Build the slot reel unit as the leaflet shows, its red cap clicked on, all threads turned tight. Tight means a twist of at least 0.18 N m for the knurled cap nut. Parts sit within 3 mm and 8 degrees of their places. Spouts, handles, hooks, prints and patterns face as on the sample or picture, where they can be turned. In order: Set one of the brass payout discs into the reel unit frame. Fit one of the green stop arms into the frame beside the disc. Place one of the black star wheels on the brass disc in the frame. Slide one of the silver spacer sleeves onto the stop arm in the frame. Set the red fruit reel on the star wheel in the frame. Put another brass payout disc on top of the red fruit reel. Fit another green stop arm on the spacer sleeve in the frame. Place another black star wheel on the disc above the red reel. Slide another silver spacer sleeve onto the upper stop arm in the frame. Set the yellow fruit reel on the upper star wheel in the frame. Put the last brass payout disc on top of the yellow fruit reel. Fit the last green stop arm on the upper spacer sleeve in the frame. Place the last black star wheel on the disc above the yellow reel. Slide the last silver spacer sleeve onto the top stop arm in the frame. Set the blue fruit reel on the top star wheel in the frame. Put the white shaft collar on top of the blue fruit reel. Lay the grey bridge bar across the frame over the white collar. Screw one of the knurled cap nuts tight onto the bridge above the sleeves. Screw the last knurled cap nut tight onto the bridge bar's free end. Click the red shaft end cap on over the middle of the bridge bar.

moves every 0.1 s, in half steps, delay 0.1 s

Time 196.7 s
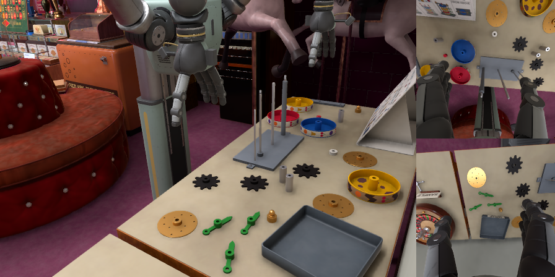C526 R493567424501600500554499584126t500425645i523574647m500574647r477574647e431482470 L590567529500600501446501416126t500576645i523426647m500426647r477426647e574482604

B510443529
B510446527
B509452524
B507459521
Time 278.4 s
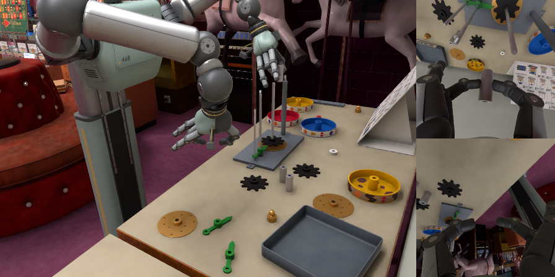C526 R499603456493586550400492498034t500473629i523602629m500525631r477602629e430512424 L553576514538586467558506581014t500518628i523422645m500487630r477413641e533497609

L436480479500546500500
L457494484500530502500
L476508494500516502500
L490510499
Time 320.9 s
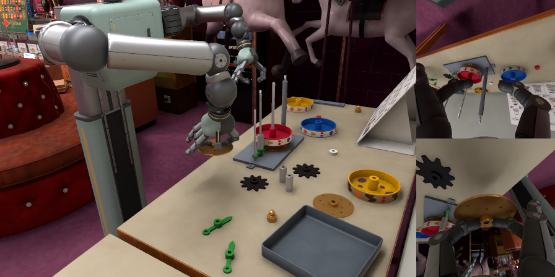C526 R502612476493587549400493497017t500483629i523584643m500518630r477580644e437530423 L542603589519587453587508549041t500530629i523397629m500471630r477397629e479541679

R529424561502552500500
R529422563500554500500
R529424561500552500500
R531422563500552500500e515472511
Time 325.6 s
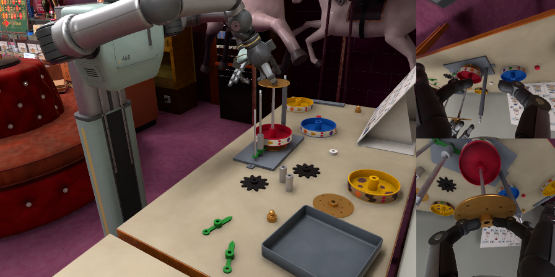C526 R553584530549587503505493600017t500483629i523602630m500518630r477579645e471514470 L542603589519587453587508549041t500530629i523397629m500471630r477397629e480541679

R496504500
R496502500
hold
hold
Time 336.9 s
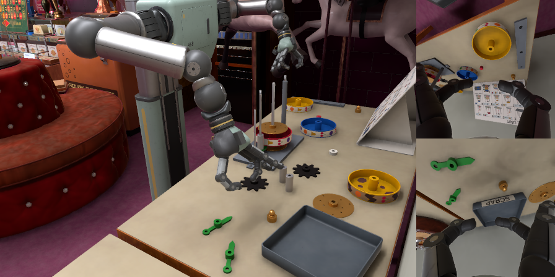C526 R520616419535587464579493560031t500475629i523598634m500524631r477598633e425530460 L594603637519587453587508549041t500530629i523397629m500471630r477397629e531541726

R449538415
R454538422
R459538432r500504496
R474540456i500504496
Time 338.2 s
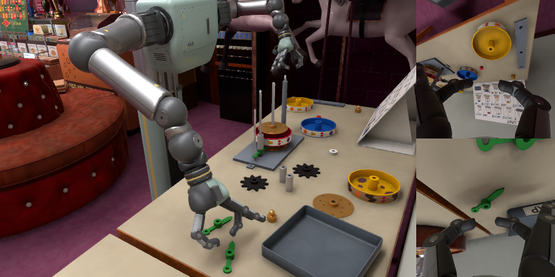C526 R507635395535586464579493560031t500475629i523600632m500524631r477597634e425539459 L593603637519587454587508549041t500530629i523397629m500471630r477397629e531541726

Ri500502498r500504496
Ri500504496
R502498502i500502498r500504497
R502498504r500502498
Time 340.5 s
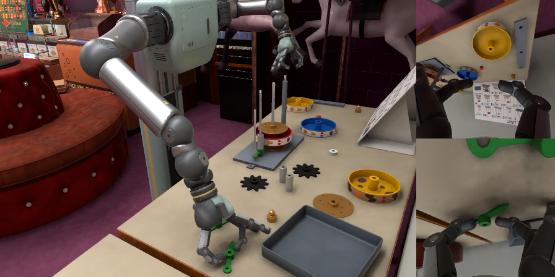C526 R510646394535586464579493561031t500475629i523603629m500524631r477603629e432543459 L594603637519587454587508549041t500530629i523397629m500471630r477397629e531541726

hold
Rt500503500m500496500
Rt500505500m500495500
Rm500495500
Rt500504500m500495500
Rm500495500
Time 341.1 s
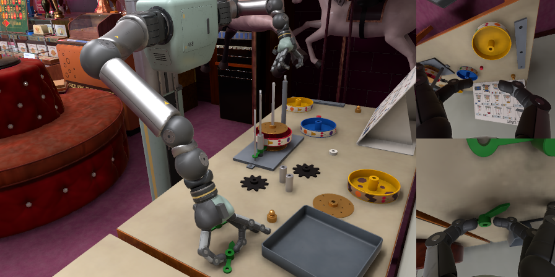C526 R510646394536586464579493561024t500478629i523603629m500520631r477603629e432543459 L594603637519587454587508549041t500530629i523397629m500471630r477397629e531541726

Rt500503500m500495500
Rt500501500m500499500
Rt500505497i500497503m500489494r500497503
Rt500512492i500494505m500479486r500494505
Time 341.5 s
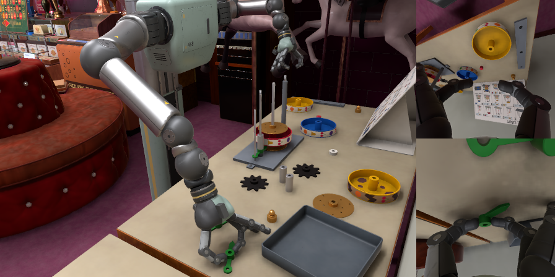C526 R510646394536586464579493561019t500480629i523603629m500516632r477603629e432543459 L594603637519587454587508549041t500530629i523397629m500471630r477397629e531541726

Rt500517489i500494505m500473480r500494505
Rt500516490i500494505r500494505
Rt500518490i500494505m500473481r500494505
Ri500494505r500494505
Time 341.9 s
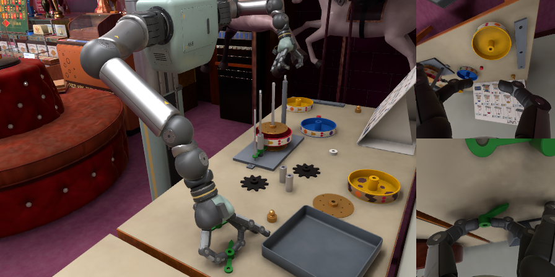C526 R510646394536586464579492561015t500481628i523601631m500515630r477597634e432543459 L594603637519587454587508549041t500530629i523397629m500471630r477397629e531541726

Rt500517489i500494505r500493505
hold
R498494500
R498480500i500494505m500472480r500497502
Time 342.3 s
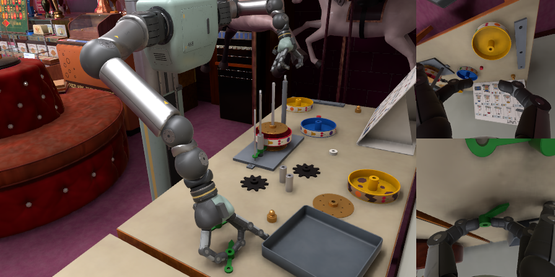C526 R510646394536586464579492561015t500482629i523600632m500515630r477590640e432543459 L594603637519587453587508549041t500530629i523397629m500471630r477397629e531541726

R501464506i500494505r500497502
R505450516500502500500i500494505
R511444537500504500500i500494504r500499500
R517442560500506500500
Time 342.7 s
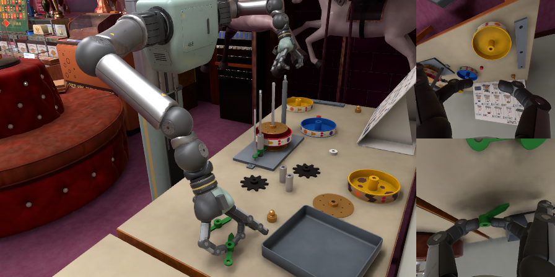C526 R510639396535586464579493560015t500482629i523593637m500515630r477587642e429541459 L594603637519587454587508549041t500530629i523397629m500471630r477397629e531541726

R522444576500508500500i500497502
R525444586500510500500i500496502r500497502e490478503
R527444587500510502500i500496502r500495503
R527444589500510502500
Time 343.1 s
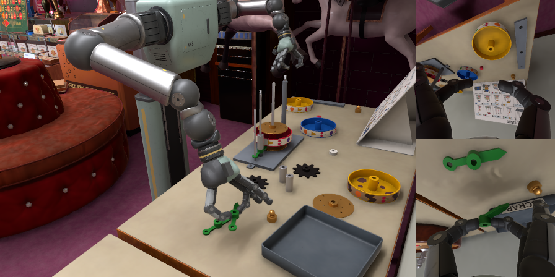C526 R514627411533586462583493556015t500482629i523588641m500515630r477586641e423536460 L593603637519587454587508549041t500530629i523397629m500471630r477397629e531541726

R525444588502508500500i500496502r500499501
R525444586502508500500
R525444588500510500500t500517489i500496502r500501499
R527444591500510500500i500496502r500503498e551466494
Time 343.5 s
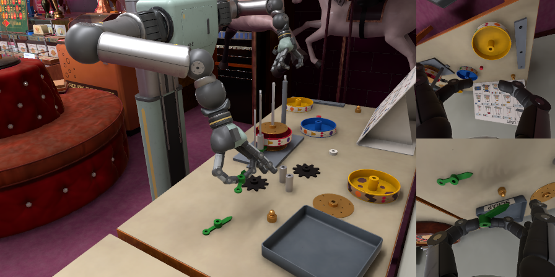C526 R519615430530586460586493550015t500482629i523583643m500515630r477583644e425533460 L594603637519587454587508549041t500530629i523397629m500471630r477397629e531541726

R525444586500510500500
R527444589502510500500r500499500e568452500
R527444589502508500500e578430508
R527442591500508502500e587408519
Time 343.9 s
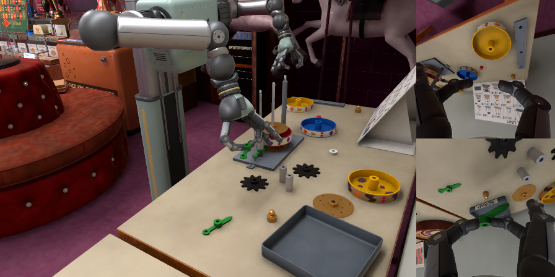C526 R524603449528586457590493544015t500482629i523580645m500515630r477585642e437525459 L594603637519587454587508549041t500530629i523397629m500471630r477397629e531541726

R525444588500510502500i500499500r500497501e586398531
R525442590502510500500e584388549
R525440588502510500500i500499500r500497501e577384565
R523442586500510500500e570388578
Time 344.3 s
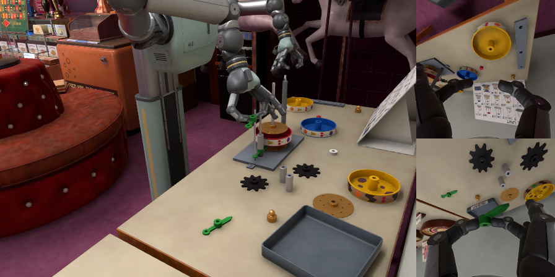C526 R530591469524586455592493538015t500482629i523578645m500515630r477580644e455502466 L594603637519587454587508549041t500530629i523397629m500471630r477397629e531541726

R525444588500510500500e567398588
R525448590502510500500e557412591
R524454592502510498500e553434587
R523464590502508498500e549448584
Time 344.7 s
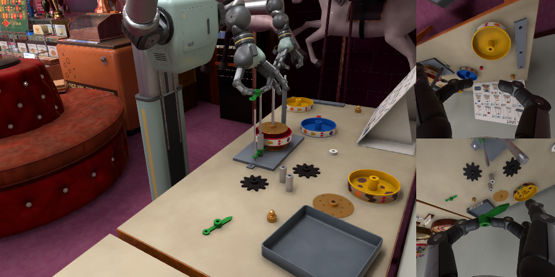C526 R535579489521586454595494530015t500482629i523578645m500515630r477578645e469480485 L594603637519587454587508549041t500530629i523397629m500471630r477397629e531541726

R521476582502506500500e545456582
R518488568502506500500e541474566
R512502547
R504512526500502500500
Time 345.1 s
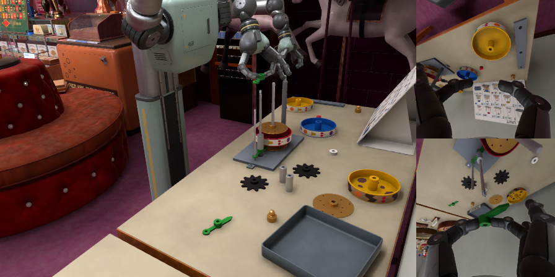C526 R539574507518586453597494525015t500482629i523578645m500515630r477578645e479470502 L594603637519587453587508549041t500530629i523397629m500471630r477397629e531541726

R499512510
R498506502
hold
hold
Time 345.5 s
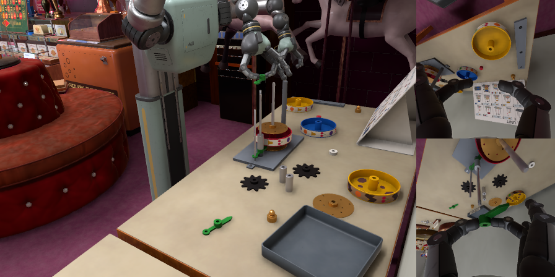C526 R540576510517586452597494524015t500482629i523578645m500515630r477578645e483471505 L594603637519587454587508549041t500530629i523397629m500471630r477397629e531541726

hold
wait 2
R496500498
hold
R496498498
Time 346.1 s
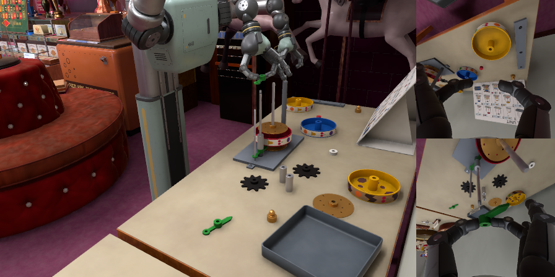C526 R540576510517586453597494524015t500482629i523578645m500515630r477578645e483471505 L594603637519587453587508549041t500530629i523397629m500471630r477397629e531541726

hold
hold
R492510495500506500500
R491522491500510500500
R491524489500510500500
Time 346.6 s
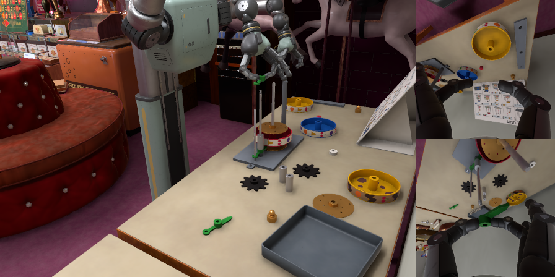C526 R540577510516586452597494522015t500482629i523578645m500515630r477578645e483472504 L594603637519587453587508549041t500530629i523397629m500471630r477397629e531541726

R491520491500508498500
R492512495
R494502498500502500500
R496498500
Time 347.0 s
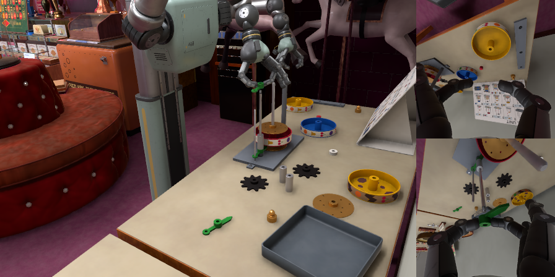C526 R539582508514586452598493517015t500482629i523578645m500515630r477578645e486474503 L594603637519587453587508549041t500530629i523397629m500471630r477397629e531541726

hold
hold
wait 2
R496500500
R498506502496500504500
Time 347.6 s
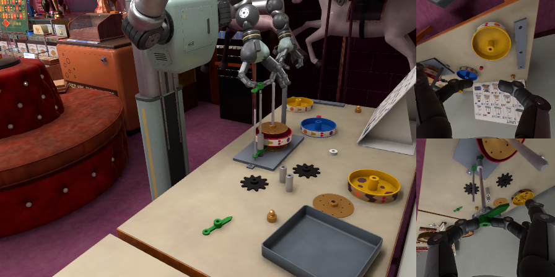C526 R539582508514586451598494516015t500482629i523578645m500515630r477578645e486474503 L594603637519587453587508549041t500530629i523397629m500471630r477397629e531541726

R500510504494500505500
R500510504
R498508500
R496508498
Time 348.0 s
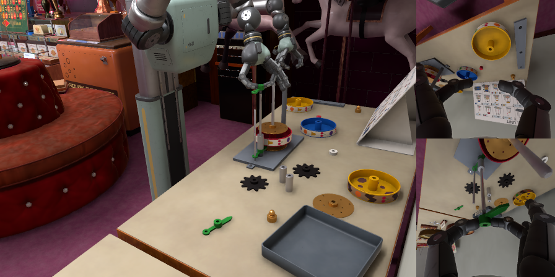C526 R539584508511585449599497516015t500482629i523578645m500515630r477578645e490475506 L594603637519587453587508549041t500530629i523397629m500471630r477397629e531541726

R496510500
R496508500
R498506500
hold
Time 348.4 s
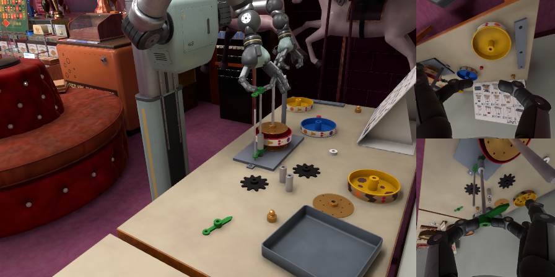C526 R539586508511585449599496516015t500482629i523578645m500515630r477578645e491477505 L594603637519587453587508549041t500530629i523397629m500471630r477397629e531541726

hold
R496498500
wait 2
R496516500e511506507
R496536500
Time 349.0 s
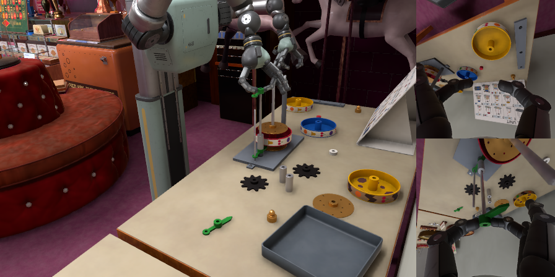C526 R539587508512585449599496516015t500482629i523578645m500515630r477578645e491477505 L594603637519587453587508549041t500530629i523397629m500471630r477397629e531541726

R498540500
R498534500
R496520500
hold
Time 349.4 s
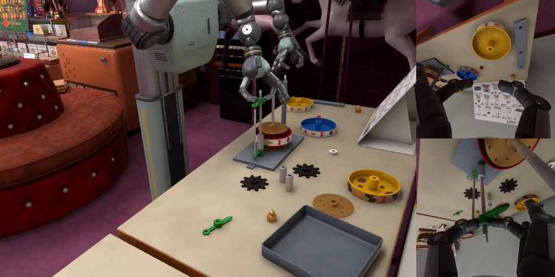C526 R539595508511585449599497516015t500482629i523578645m500515630r477578645e496481506 L594603637519587453587508549041t500530629i523397629m500471630r477397629e531541726

hold
hold
hold
R498500498
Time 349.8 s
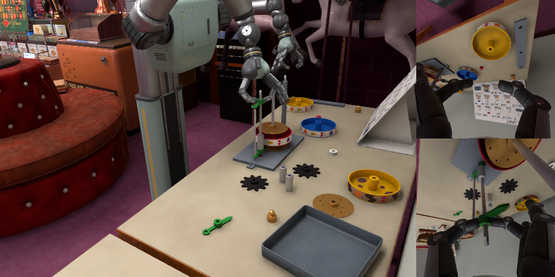C526 R539595508512585449599496516015t500482629i523578645m500515630r477578645e497482506 L594603637519587453587508549041t500530629i523397629m500471630r477397629e531541726

R498504498500498500500
R498508500500496500500
R498508500
R496510498
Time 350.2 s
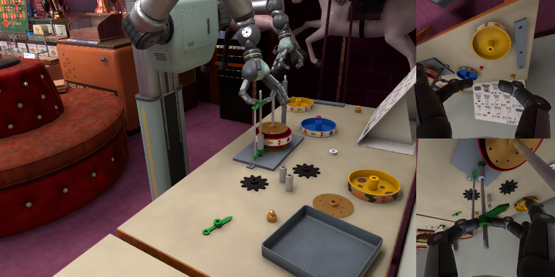C526 R539597508512585449598497518015t500482629i523578645m500515630r477578645e497482505 L594603637519587453587508549041t500530629i523397629m500471630r477397629e531541726

R496510498
R498510500
R498508500
hold
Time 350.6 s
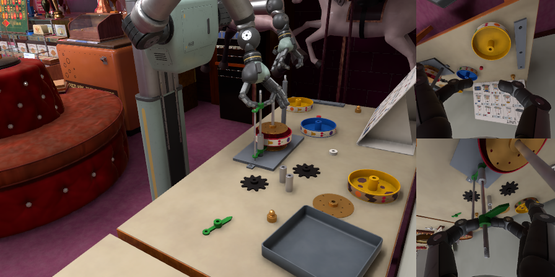C526 R539599508512585449598497518015t500482629i523578645m500515630r477578645e499484505 L594603637519587453587508549041t500530629i523397629m500471630r477397629e531541726

hold
hold
R496514498
R496538498
R498566498
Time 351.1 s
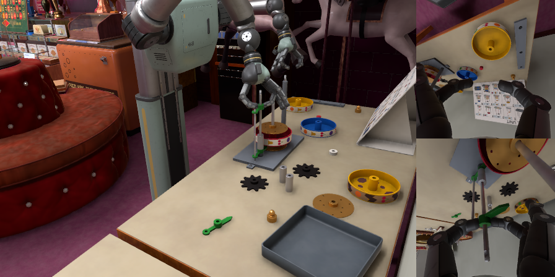C526 R539601508512585449598496518015t500482629i523578645m500515630r477578645e500485505 L594603637519587453587508549041t500530629i523397629m500471630r477397629e531541726

R498590498498498500500
R496588498
R496564498500500500500
R496538498
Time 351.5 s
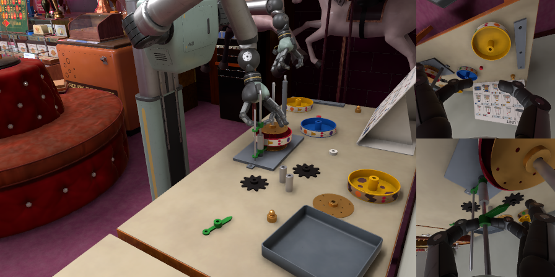C526 R539618508512585449598497519015t500482629i523578645m500515630r477578645e510499505 L594603637519587453587508549041t500530629i523397629m500471630r477397629e531541726

R496522498
R496510498
hold
hold
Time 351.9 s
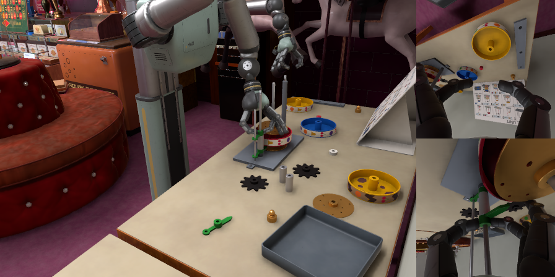C526 R539623508512585449598497518015t500482628i523578645m500515630r477578645e512504505 L594603637519586453587508549041t500530629i523397629m500471630r477397629e531541726

Rt500512493m500479487r500499500
Rt500504498m500493497r500499500
R496502498t500499500m500499500r500501500
Rm500501500r500501500
Rt500499500
R496498498t500499500
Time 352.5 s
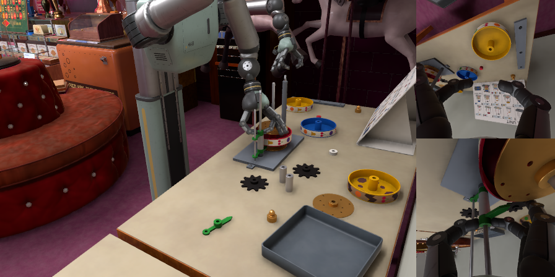C526 R539624508512585449598497518018t500481628i523578645m500516630r477579645e512504505 L594603637519587453587508549041t500530629i523397629m500471630r477397629e531541726

R498486500t500496500m500502500
R498472500t500492501i500506497m500508500r500509495
R498452500t500492501i500518490m500509500r500515491
R498434500t500496501m500505500r500517490e472450504
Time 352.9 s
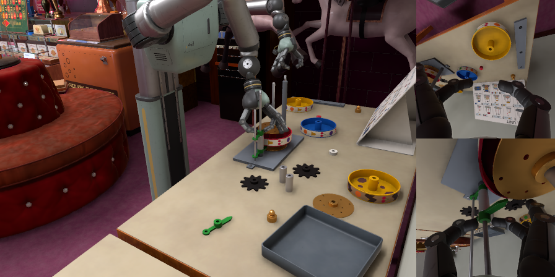C526 R539621508512585449598497518024t500478628i523579644m500519631r477580644e511501505 L594603637519587453587508549041t500530629i523397629m500471630r477397629e531541726

R498416502t500499500i500514490r500515490e460436503
R498404502t500501500i500507494e450432500
R498400500r500506495e444434499
R498404500i500503497e446440502
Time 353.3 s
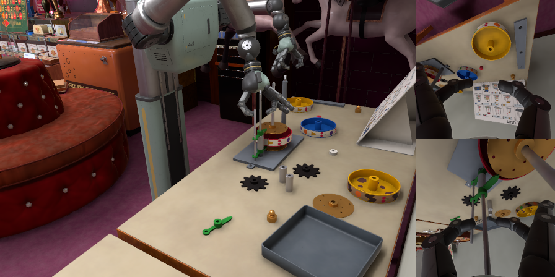C526 R539604508512585449598497519033t500474629i523596635m500524631r477599633e502488504 L594603637519587453587508549041t500530629i523397629m500471630r477397629e531541726

R498414500i500504497r500503498e450450502
R498430498e458462501
R499452488500494500500e463476491
R498472474500484500500i500504496e462486477
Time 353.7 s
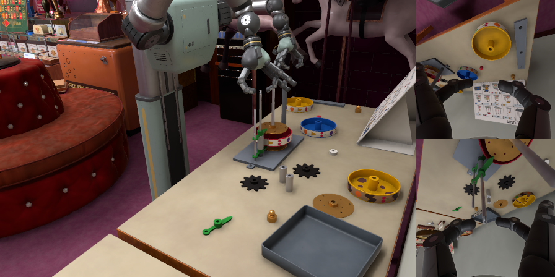C526 R539585508513585449598497519032t500474629i523597634m500524631r477603629e490477504 L594603637519587453587508549041t500530629i523397629m500471630r477397629e531541726

R498494454502472500500i500504496r500502498e454500454
R499510436502460500500r500502498
R499520416502446500500
R500522404502440500500
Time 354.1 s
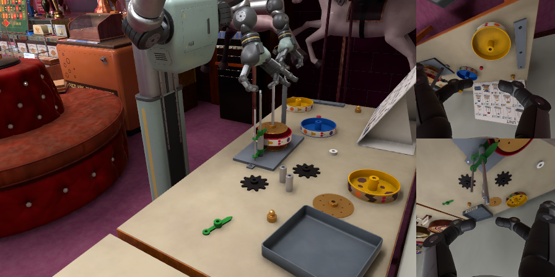C526 R540583499522586453592497539032t500474629i523598633m500524631r477601631e479477494 L594603637518586453587508549041t500530629i523397629m500471630r477397629e531541726

R500524402502438498500e378562402
R500524406500438498500
R499526414500436498500
R496534421502434500500
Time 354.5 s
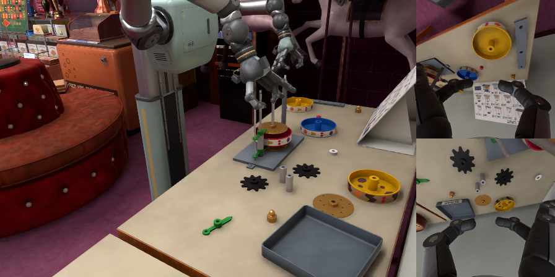C526 R542588478541586470566495575032t500474629i523598633m500524631r477601631e454490473 L594603637519587453587508549041t500530629i523397629m500471630r477397629e531541726

R490544433502432500500e413596457
R482556450500430500500e431604464
R474570472500428500500e448602472
R468578493502428500500e471584482
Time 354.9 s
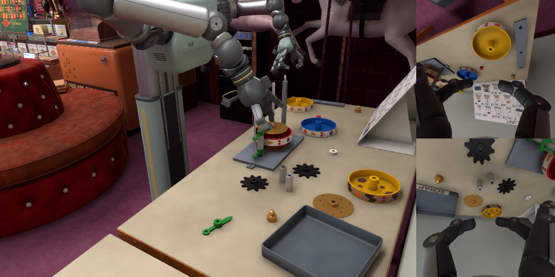C526 R541598464550587495520494598032t500474629i523598633m500524631r477601631e434511462 L594603637519587453587508549041t500530629i523397629m500471630r477397629e531541726

R463586511502430500500e489568487
R460590521502430500500e505560490
R464586523500438500500e515552491
R470578520500448500500e523544492
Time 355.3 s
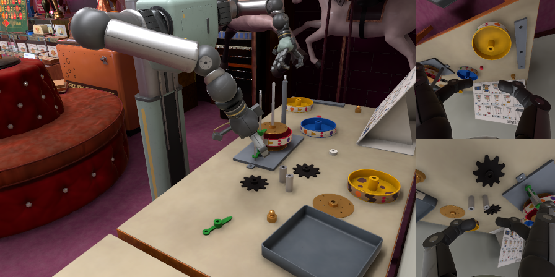C526 R534616466545587522468493595032t500474629i523598633m500524631r477601631e431526459 L594603637519587453587508549041t500530629i523397629m500471630r477397629e531541726

R481562514500464500500e525534494
R487552509500480500500e520524496
R494536503
R496526502500498500500
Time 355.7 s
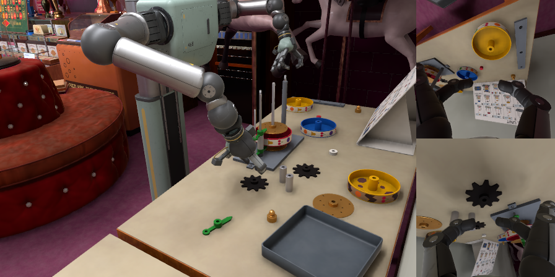C526 R529631469537586534443492582032t500474629i523598633m500524631r477601631e435534458 L594603637519587454587508549041t500530629i523397629m500471630r477397629e531541726

R498514500
hold
hold
hold
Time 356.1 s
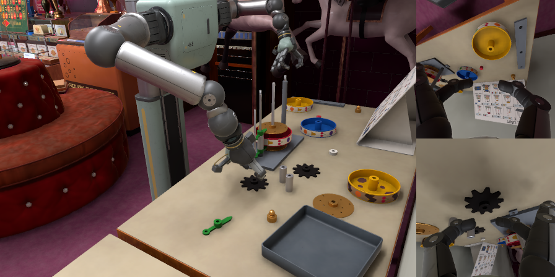C526 R529635469537586534442492581032t500474629i523598633m500524631r477601631e436536458 L594603637519587453587508549041t500530629i523397629m500471630r477397629e531541726

hold
R498498502
R500498502
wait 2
R498500502
R501510506t500499500m500501500
R503522508
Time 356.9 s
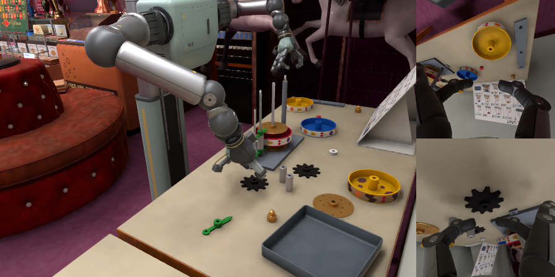C526 R529635469537586534442492581032t500474629i523598633m500524631r477601631e437536458 L594603637519587454587508549041t500530629i523397629m500471630r477397629e531541726

R505532508498500498500
R505536506
R502532504
R500522502
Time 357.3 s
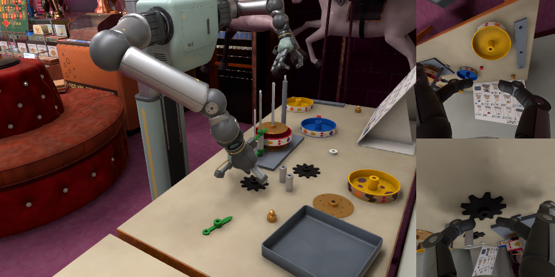C526 R531642471537586534442493581034t500474629i523598633m500525631r477601631e439539458 L594603637519587454587508549041t500530629i523397629m500471630r477397629e531541726

R498512502
hold
hold
hold
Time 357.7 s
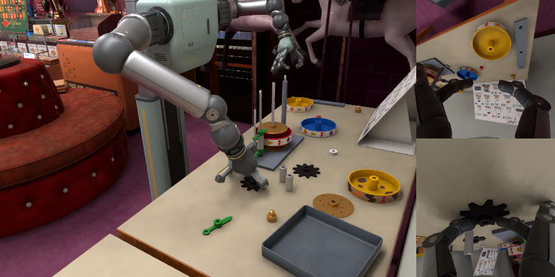C526 R531645471538586534442494581034t500474629i523598633m500525631r477601631e440540458 L594603637519587453587508549041t500530629i523397629m500471630r477397629e531541726

Ri500506495
Ri500506494
Rt500500501i500505496
hold
Rt500502501i500502498m500498500r500502498
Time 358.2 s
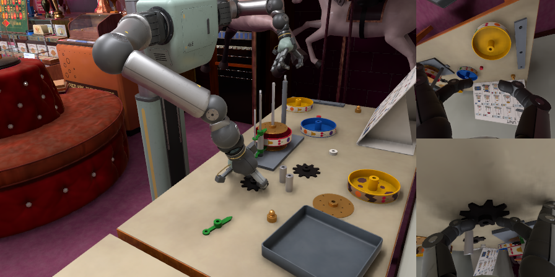C526 R531645471538586533442494581034t500474628i523601631m500525631r477601631e440540458 L594603637519587453587508549041t500530629i523397629m500471630r477397629e531541726

Rt500505501m500495500
Rt500505500m500495500
Rm500495500
Rt500503500m500495500
